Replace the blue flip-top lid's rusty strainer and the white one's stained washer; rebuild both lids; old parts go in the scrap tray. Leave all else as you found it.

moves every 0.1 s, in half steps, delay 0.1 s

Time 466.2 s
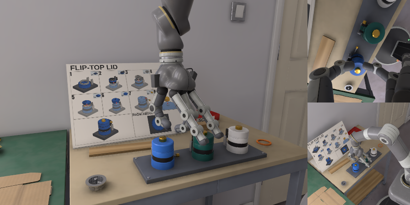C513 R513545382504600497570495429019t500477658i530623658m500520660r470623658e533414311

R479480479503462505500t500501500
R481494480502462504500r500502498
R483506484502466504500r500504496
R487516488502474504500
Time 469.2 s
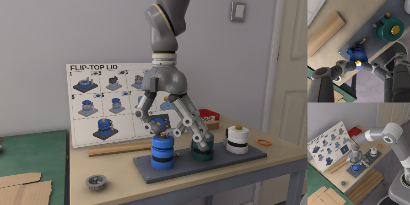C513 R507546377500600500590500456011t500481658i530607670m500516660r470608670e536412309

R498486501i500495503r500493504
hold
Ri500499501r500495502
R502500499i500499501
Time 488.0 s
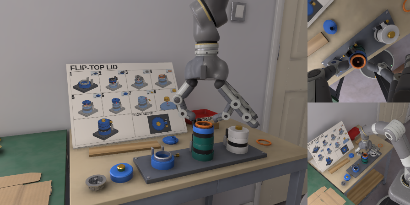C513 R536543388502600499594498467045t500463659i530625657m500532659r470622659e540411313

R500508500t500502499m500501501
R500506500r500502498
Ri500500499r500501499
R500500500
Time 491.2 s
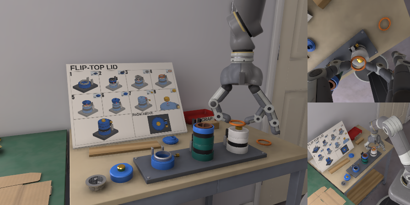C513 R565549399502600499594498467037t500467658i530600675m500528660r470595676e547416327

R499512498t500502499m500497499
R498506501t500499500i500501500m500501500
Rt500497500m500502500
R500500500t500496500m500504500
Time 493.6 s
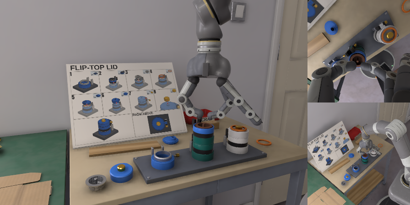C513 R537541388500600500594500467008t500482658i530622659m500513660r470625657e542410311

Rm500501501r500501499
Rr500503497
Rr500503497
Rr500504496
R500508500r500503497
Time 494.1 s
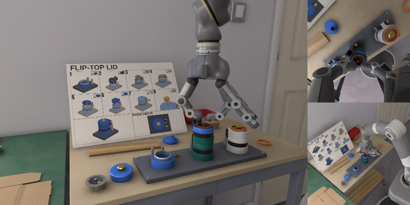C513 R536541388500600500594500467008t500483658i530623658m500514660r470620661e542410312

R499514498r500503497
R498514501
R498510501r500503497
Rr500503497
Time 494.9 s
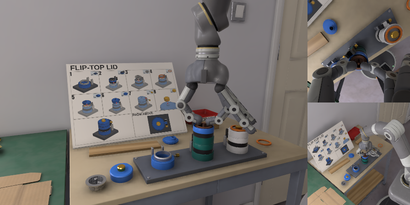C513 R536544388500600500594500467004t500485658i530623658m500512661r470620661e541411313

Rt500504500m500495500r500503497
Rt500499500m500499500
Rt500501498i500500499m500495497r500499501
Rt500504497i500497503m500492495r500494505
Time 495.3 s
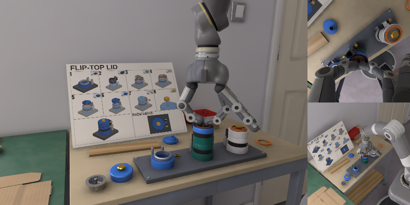C513 R536544388500600500594500467000t500487659i530623658m500510661r470624657e541411313

Rt500506496i500493506m500490494r500493506
Ri500492506r500493506
Rt500507496i500491507m500490494r500492506
R502494499i500493505r500492506
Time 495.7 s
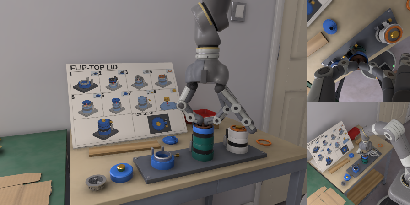C513 R536544388500600500594500467000t500487658i530615665m500509661r470618663e541411313

R502488499i500493504r500492506
R500480500i500496502r500492505
R500474504500498500500i500495503
R504468516503492496500i500493504r500497502
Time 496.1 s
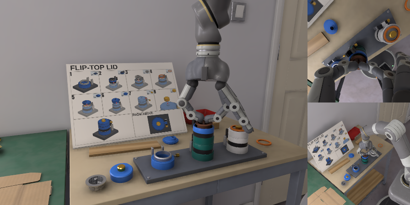C513 R536541388500600500594500467000t500487658i530607670m500509661r470607671e542410311

R509466531504486494500i500493504r500495502
R514474558506478490500
R521486586507474487500i500496502r500497502
R524496597507474487500r500495502
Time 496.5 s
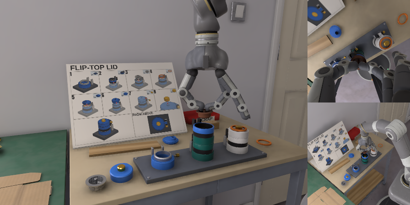C513 R539535398506600504598495480000t500487658i530600674m500509661r470601673e540412315

R525504599508476489500
R527508598509478491500i500498501r500498501
R525512599510478493500r500497501
R525514599510478493500
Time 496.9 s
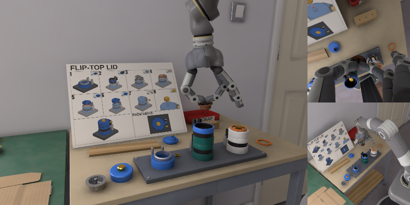C513 R544536420512599511599488497000t500487658i530598675m500509661r470598675e537421328

R527516598510480493500
R524520597513480494500
R524522597513478494500
R526522597513478494500
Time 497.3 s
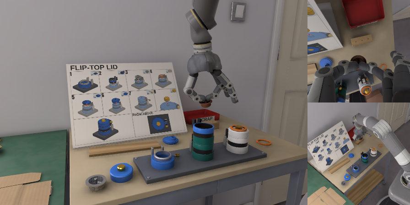C513 R550540442515597519598482512000t500487658i530597676m500509661r470595676e538431341

R527522598513478494500
R524524597512478496500
R526526597512480496500
R526528597513478496500
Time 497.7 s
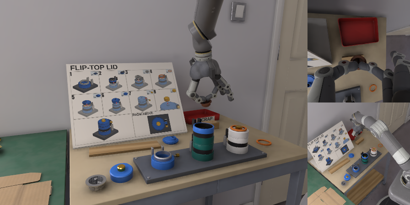C513 R556545464516595528593476527000t500487658i530597676m500509661r470595676e542443354

R525530595515476495500
R525532595516476496500
R523534591517476498500
R519532569515476499500
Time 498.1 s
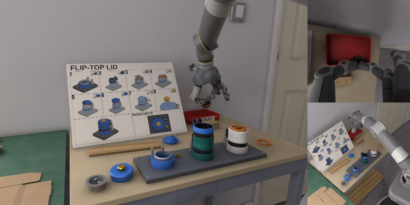C513 R561552485513591539586470540000t500487658i530597676m500509661r470595676e551458365

R512524541513480498500
R505512520
hold
R500500500503500501500
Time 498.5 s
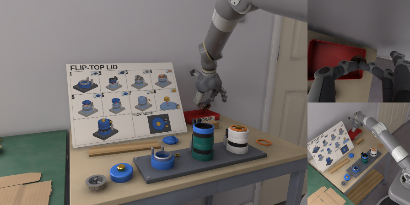C513 R564556493510588546581466548000t500487658i530597676m500509661r470595676e554462368

hold
hold
R500510500
R501522497
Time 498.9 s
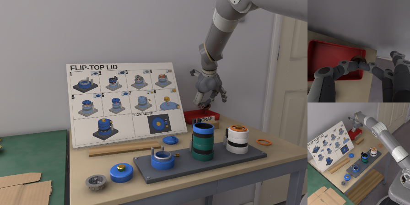C513 R564556493509588547581466548000t500487658i530597676m500509661r470595676e554461368

R500532496
R500534496
R499526498
R500514500t500505497m500492496
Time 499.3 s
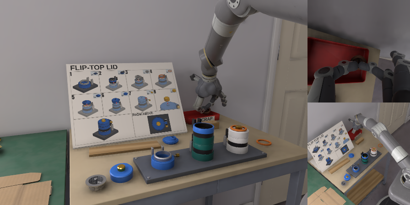C513 R564563492509588547581466548000t500487658i530597676m500509661r470595676e554464369

R500506500t500502499m500497499
R499506498t500499500m500501500
Rt500498500m500502500
R500500500t500496500m500504500
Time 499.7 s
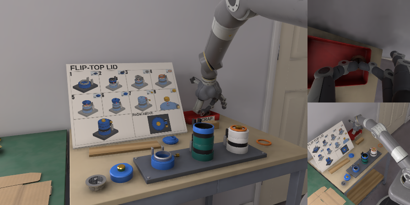C513 R564565492509588547581466548000t500487658i530597676m500510661r470595676e554465369

Rt500495500m500505500
Ri500513492m500505500r500514493
Rt500498500i500520488r500520489
Ri500520487r500522486
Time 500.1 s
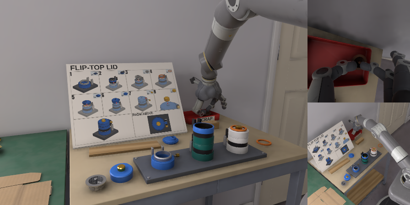C513 R564565492509588547581466548009t500482658i530603672m500515661r470602673e554465369

R499498498i500514489r500516489
R498484496498502501500i500506495m500500499r500511491
R495468489496504502500i500509492r500506495
R486450467496508500500r500502498
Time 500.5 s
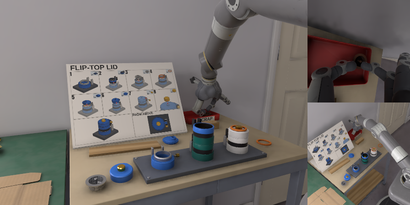C513 R563563492509588546582467547010t500482658i530618663m500516660r470622660e553462368

R475440441492512502500t500501500i500505495m500499500r500504496
R463440422490514503500t500503498i500501499m500496498r500503497
R461450412489514501500t500501500i500503498m500499500r500504496
R454462409489514501500i500505496r500503497
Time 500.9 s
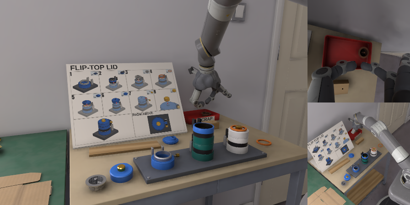C513 R557551478512591541586470541007t500483657i530620661m500514659r470620661e545446358

R451468406490514503500i500504496r500503497
R450472404490514503500
R447476403490514503500i500501499r500503497
R445480404490512503500i500504497r500506494e473456442
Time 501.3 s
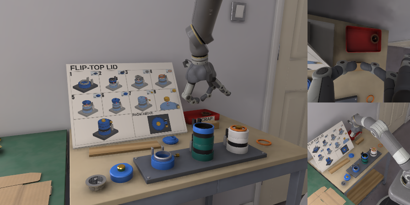C513 R547543457513593534591475534008t500483658i530622659m500514660r470618663e537433343

R444482405490512503500e478460442
R442486406490512503500i500502498
R439488405490512503500
R439490405490512503500
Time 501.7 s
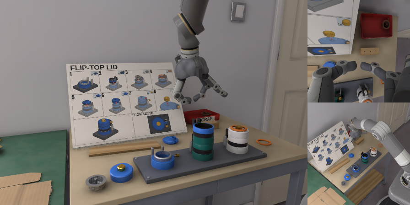C513 R534540437514595528594479527008t500483658i530625656m500514660r470619662e532425330

R438490408490514503500
R436494409490514503500
R435496410491512504500
R435498410491512504500
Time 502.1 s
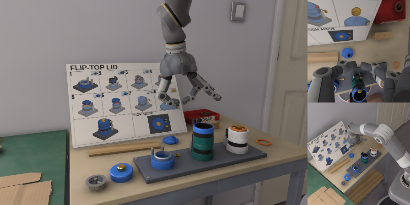C513 R521538416513597521597483518008t500483658i530625656m500514660r470619662e528419317

R434500412491512504500
R432502413491512504500
R430504414491512504500
R430506414492512506500
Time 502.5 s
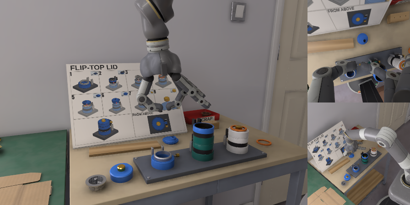C513 R506538397511598514599487510008t500483658i530625656m500514660r470619662e526417307

R429510417494512505500
R430512419494512505500
R427516421492512506500
R426520423492514506500
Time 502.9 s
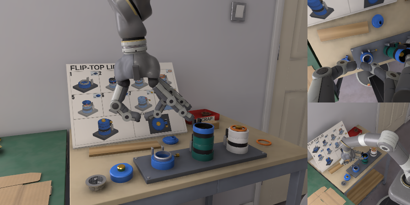C513 R490540378508599509600492501008t500483658i530625656m500514660r470619662e523416300

R427528425493514508500
R428538429493514508500
R435548437493514508500
R452564457493512508500
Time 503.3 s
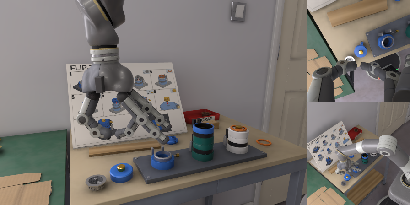C513 R473548362504600503599497490008t500483658i530625656m500514660r470619662e516420296

R471572474495510507500
R489560492
R499540498
R502520499
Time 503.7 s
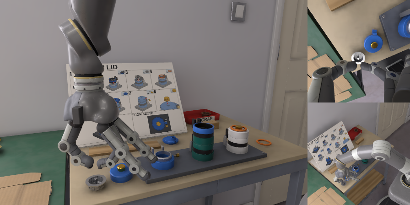C513 R468561357501600500599499484008t500483658i530625656m500514660r470619662e510426298

hold
hold
hold
hold
R500510500
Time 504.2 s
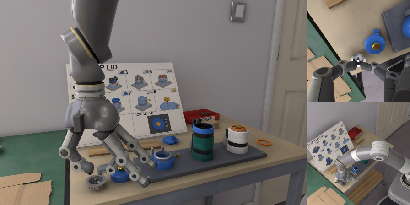C513 R468563357500600500599500484008t500483658i530625656m500514660r470619662e510426298

R500520500
R501520502
R501512502
hold
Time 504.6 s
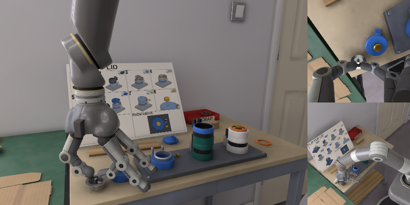C513 R468566357500600500599500484008t500483658i530625656m500514660r470619662e508428300

hold
Rt500504500m500496500
R500500500t500505500m500495500
Rt500505500
Rt500505500m500495500
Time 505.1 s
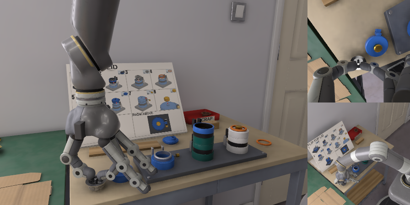C513 R468567357500600500599500484001t500486658i530625656m500511660r470619662e508428300

Rt500501500m500499500
Rt500501498i500498502m500496497r500505496
Rt500503497i500493506m500493495r500502499
Rt500505496m500490494r500497503
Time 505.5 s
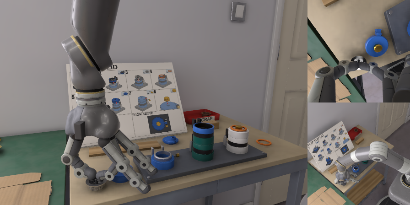C513 R468567357500600500599500484000t500487658i530624657m500510660r470620661e508428300

Ri500493506m500491495r500492506
Ri500492506m500490495r500492506
R500494500i500492506r500493505
R500486500t500506496i500492506r500498502
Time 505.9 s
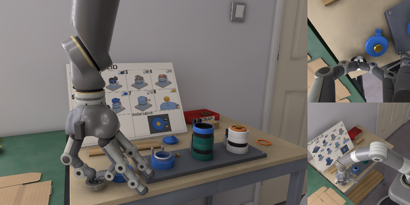C513 R468567357500600500599500484000t500487658i530615665m500510660r470610669e508427299

R505472502i500492505
R517460507
R538446519r500499500
R558438527i500495503r500497502
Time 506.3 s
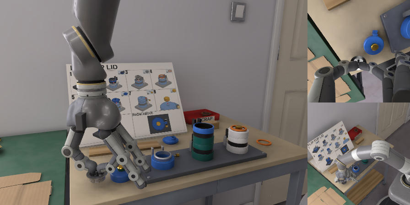C513 R470560358500600500599500484000t500487658i530605671m500510660r470608670e514422298

R573438535i500494503r500496503
R581446537r500495503
R585452540i500496502r500499500
R587456539i500496502r500502499
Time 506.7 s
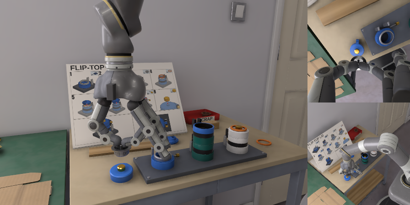C513 R487547366499600500599501484000t500487658i530600674m500510660r470603673e527414299

R590460542r500499500
R589464543
R590470542i500498500r500501499
R591474544
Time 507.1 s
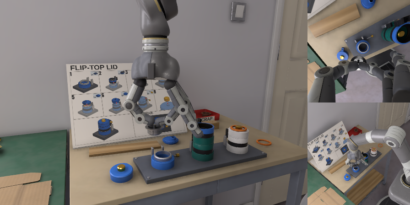C513 R507538375499600500599501484000t500487658i530596676m500509660r470599676e537409301

R594478545
R593486543
R587502539
R576516536
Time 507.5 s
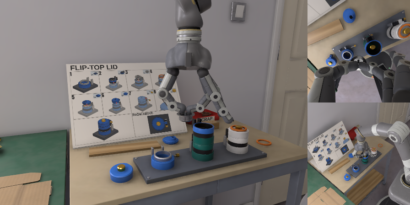C513 R527534384500600500599500484000t500487658i530595676m500509660r470602674e543408306

R548524525
R523526511
R505516502
hold
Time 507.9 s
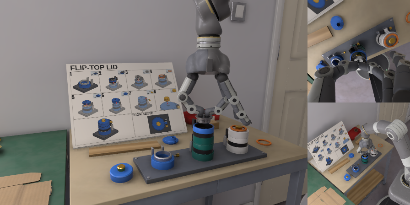C513 R537539389500600500599500484000t500487658i530595676m500509660r470603674e542410310

R500500500
hold
R500502500
R500506500
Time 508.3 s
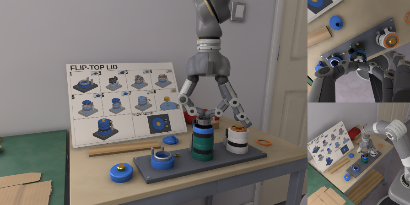C513 R537539389500600500599500484000t500487658i530595676m500509660r470603674e542410310

R498514501
R498520501
R500522500t500505498m500492496r500504497
R500514500t500502499m500497499r500502499
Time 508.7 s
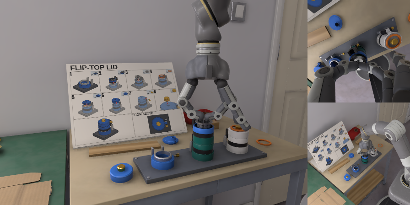C513 R536543389500600500599500484000t500487658i530595676m500509660r470603674e540412313

R501506502t500499500m500501500r500501500
R500502500t500497500m500502500
Rt500496500m500504500
Ri500512494m500505500r500509494
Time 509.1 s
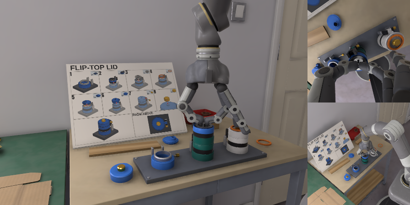C513 R536544389500600500599500484001t500486658i530595676m500510660r470603674e540412313

Ri500520489r500513491
Rr500512492
R501494502i500515490r500511491
R504486503500502500500i500512491r500510492
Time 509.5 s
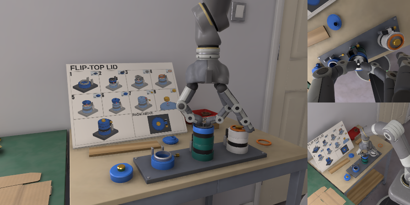C513 R536544389500600500599500484008t500483658i530613666m500515660r470615665e540412313

R513478504500504500500i500509493r500508493
R524474508500506500500t500496500m500504500
R543480514500508500500t500488500i500502498m500512500r500502498
R557492520499508498500t500482500m500517500r500504496
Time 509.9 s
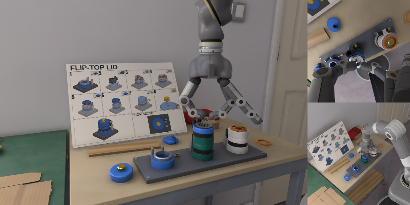C513 R540539390500600500598500481012t500481658i530624658m500517660r470621660e543410312

R564504524499510498500
R566514525499510498500i500503497
R565520523499510498500
R563526522499508498500r500503497
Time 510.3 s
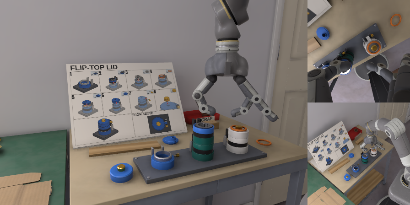C513 R555541395501600499596499473042t500466658i530622659m500532660r470622660e544413319

R550526520502508499500
R538526514502508499500
R524520508
R512514505499502498500r500503497
